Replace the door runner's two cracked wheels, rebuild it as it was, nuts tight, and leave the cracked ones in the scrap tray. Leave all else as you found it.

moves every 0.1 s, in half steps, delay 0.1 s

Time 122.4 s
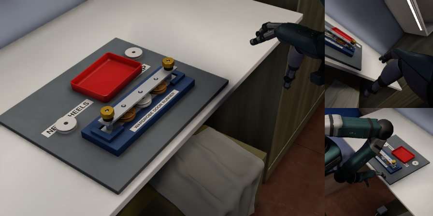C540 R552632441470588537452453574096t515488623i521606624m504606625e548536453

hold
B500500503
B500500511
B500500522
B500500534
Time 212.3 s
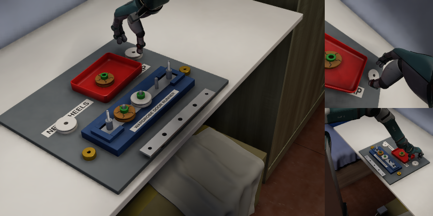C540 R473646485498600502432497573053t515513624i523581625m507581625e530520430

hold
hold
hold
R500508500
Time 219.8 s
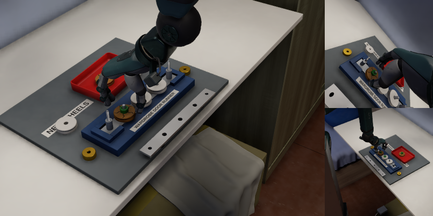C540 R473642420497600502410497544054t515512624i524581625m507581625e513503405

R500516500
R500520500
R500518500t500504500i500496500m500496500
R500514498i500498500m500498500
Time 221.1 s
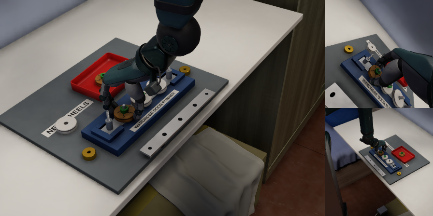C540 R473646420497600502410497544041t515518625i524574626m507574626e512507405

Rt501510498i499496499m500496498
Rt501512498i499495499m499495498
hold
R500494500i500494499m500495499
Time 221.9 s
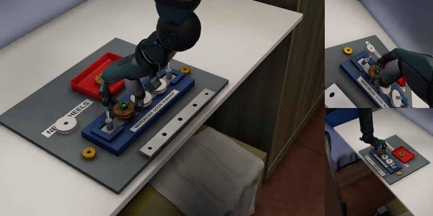C540 R473643420497600502410497544039t515519624i524574625m507573625e513504405

R500472500
R500478500
R500488500
hold
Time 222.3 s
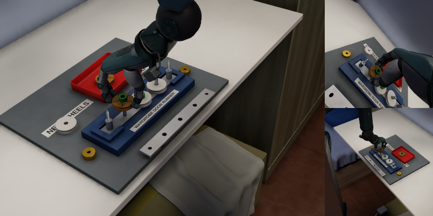C540 R473638420497600502410497544039t515519624i524574625m507573625e513499405

hold
hold
R497488518500504500500
R493480537500508500500
R487480565500512500500
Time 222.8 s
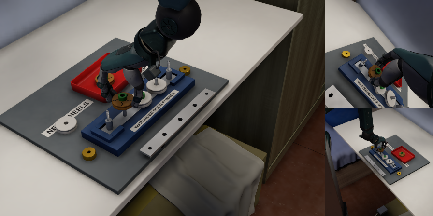C540 R473638421497600502410497544039t515519624i524574625m507573625e514499405

R486490585500514500500
R482500598500516500500
R484508603500516500500
R483516607502516500500
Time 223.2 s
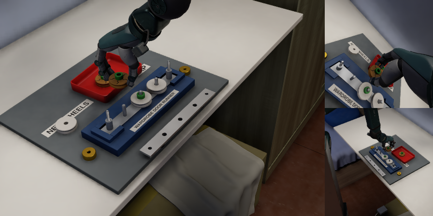C540 R470635437497600502415497553039t515519624i524574625m507573625e518499412

R483524605502514500500
R484536599500514500500
R488544587500512500500
R491548565502508500500
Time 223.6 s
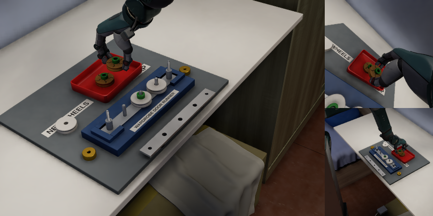C540 R466640458498600502421497561039t515519624i524574625m507573625e521508420

R494546546502506502500
R499540524
R501530510t501508499i499496499m500496499
R500516502t500503500i500499500m500499500
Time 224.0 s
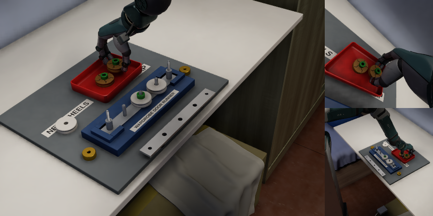C540 R465649468497600502424497565039t515519624i524574625m507573625e523521423

R500504500t500499500i500501500m500501500
Rt500497500i500503500m500503500
Rt500497500i500504500m500504500
Ri500503500m500503500
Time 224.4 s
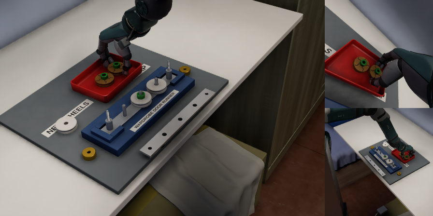C540 R465651468497600502424496565044t515517624i524576625m507575625e524523423

hold
Rt500499500
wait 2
R499478496
R496456487500498500500t500497500i500503500m500504500
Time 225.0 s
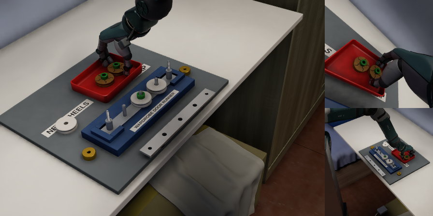C540 R465651468497600502424496565048t515515624i524578625m507578625e524523423

R481452461500492500500
R469466433500486498500
R460478414500482498500
R457486407500482500500
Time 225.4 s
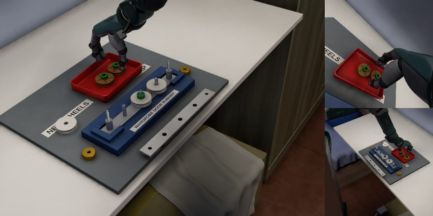C540 R461643461497600502421496561053t515513624i524581625m507581625e521514420

R455494405500482500500
R457500405500482500500
R455504405500480500500
R455508407500482500500
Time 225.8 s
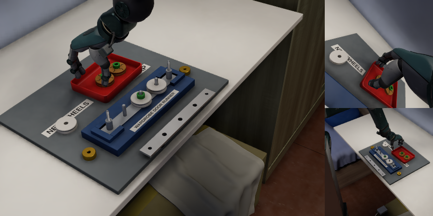C540 R453642442497600502413496550054t515513624i524581625m507582625e515511411

R456514409498482500500
R461520416498484500500
R473524436500488500500
R482524459500492500500
